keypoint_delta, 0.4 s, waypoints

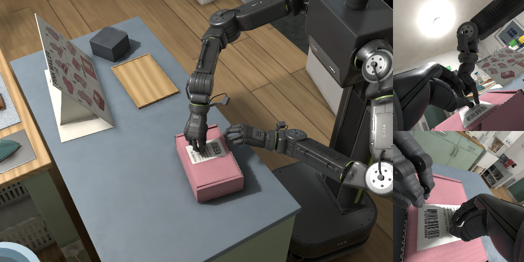R -35 1144 954, 11 99 -1, -36 4 -93, 9, tips 13 29 104, 20 50 105, 5 51 107, -8 34 56, -18 33 51. L 50 1104 953, -81 55 21, 56 82 3, 13, tips 13 -26 104, 20 -52 105, 6 -52 105, -8 -34 55, -18 -33 50. Base. Camera 2089, -4 75 66, 100 5 0

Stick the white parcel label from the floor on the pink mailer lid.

R473504504502499505498500497t499500500i500500500m500500499r499500500l500500500 L540472462499499500499499500t500500500i501500500m500500500r500500500l501500499 B500500500
